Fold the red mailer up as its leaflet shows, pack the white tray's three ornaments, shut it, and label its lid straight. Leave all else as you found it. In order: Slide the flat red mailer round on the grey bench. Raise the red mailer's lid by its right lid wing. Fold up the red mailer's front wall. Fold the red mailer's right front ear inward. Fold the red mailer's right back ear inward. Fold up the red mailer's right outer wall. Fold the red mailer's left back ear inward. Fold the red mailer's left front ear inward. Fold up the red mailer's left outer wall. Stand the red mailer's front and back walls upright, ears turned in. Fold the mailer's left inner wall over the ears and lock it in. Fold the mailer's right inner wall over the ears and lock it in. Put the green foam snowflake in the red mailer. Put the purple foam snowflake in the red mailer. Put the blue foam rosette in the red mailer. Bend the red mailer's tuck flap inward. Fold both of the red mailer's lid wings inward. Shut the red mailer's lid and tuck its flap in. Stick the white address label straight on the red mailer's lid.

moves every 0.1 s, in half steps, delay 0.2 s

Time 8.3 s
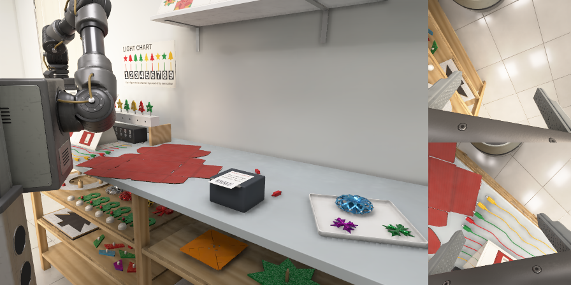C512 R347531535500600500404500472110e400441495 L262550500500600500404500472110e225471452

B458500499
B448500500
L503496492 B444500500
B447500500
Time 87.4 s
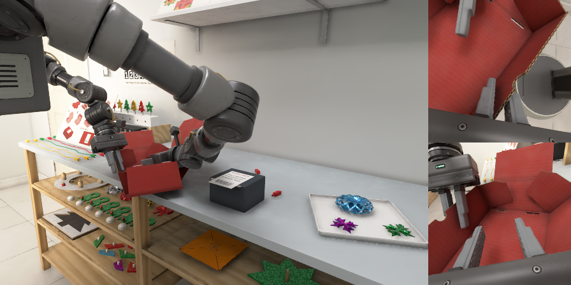C512 R443568488425528559562499579046e509514392 L419575478538585463435496424014e339487515

R496508497
hold
L502494499
R500498500 L501456502
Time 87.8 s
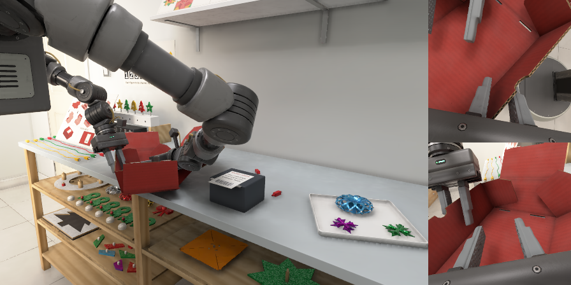C512 R442570487424528559562500579046e509515392 L421575478540584465437498423033e339487515

L502418504
L497414508497488499500
L490436512492474502500
L486458518487466504500
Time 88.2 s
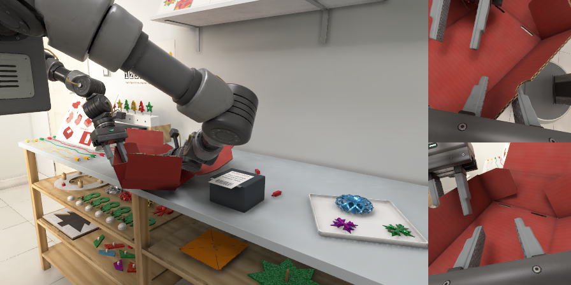C512 R442570487424528559562500579046e509515392 L421569479542584466439498421035e337482517

L487474520484466503500
L487484520484466503500
L486486518487464504500
L486486518487464504500
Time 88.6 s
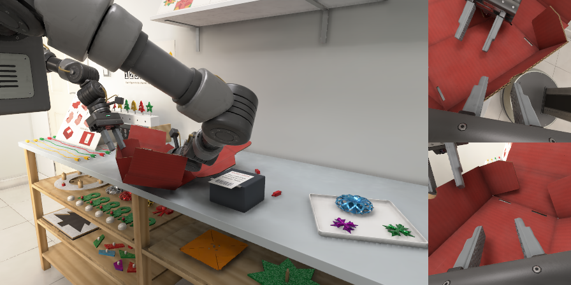C512 R442570487424528559562500579046e509515392 L419556482547582469457491410035e329478518

L486488518487466504500
L485488519486466503500
L485488519486464503500
L485486519485464505500e475492499
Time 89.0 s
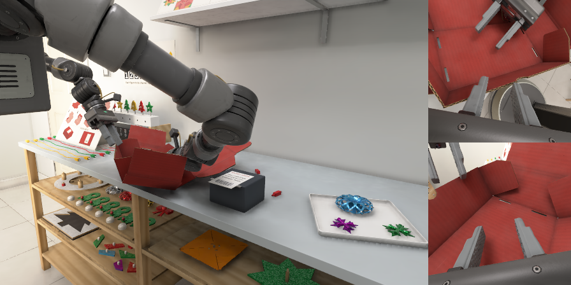C512 R442570487424528559562500579046e509515392 L416553486552581473482480404035e322478518

L487486520485466505500e478486500
L487486520487466504500e477494498
L486488518487466504500e472498498
L485486519487464504500e479496497
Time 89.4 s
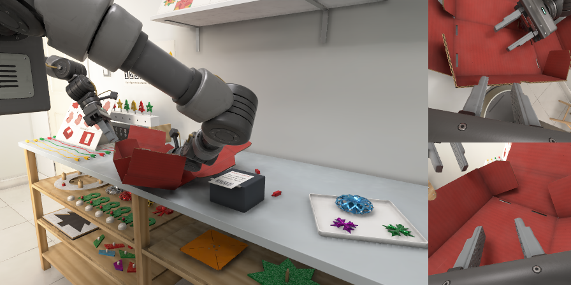C512 R442570487424528559562500579046e509515392 L413551490556580479507469405035e316477518

L485486519487464504500e477494498
L485488519487466504500e477494498
L484488521486466503500e480492496
L481488525487464504500
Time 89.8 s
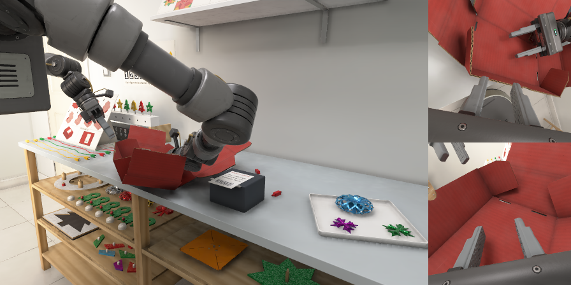C512 R442570487424528559562500579046e509515392 L410548494558580485532461413035e311476517

L477488527485464505512
L476488532487464504500
L469488542487466504500
L455494558489474505500
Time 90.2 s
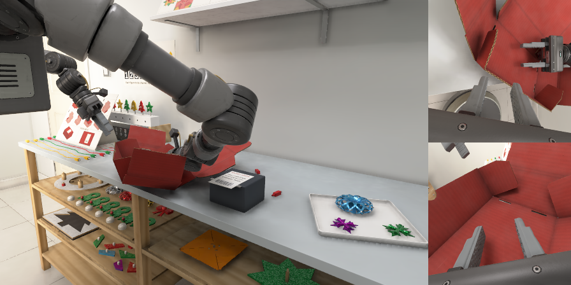C512 R442570487424528559562500579046e509515392 L406545499559581492554454429035e306475517

L441500576493480504500
L436504583
L433506586501496502500
L434508588e460488486
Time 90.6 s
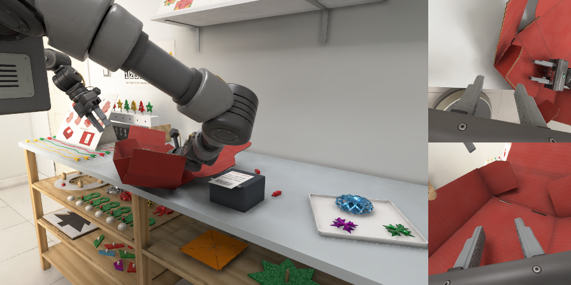C512 R442570487424528559562500579046e509515392 L397544511557582498568451445047e297473515

L440508581502500504500
L461504553
L485502519
hold
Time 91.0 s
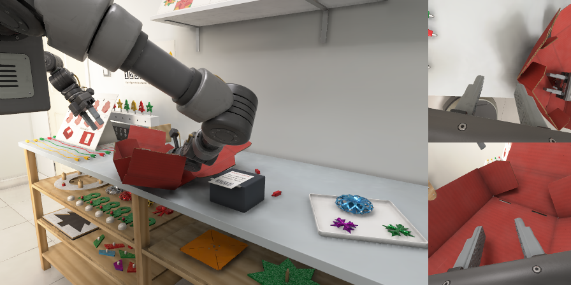C512 R442570487425528559562500579046e509515392 L385545527557582499569452446047e287471511

hold
hold
hold
L507496488507514496503
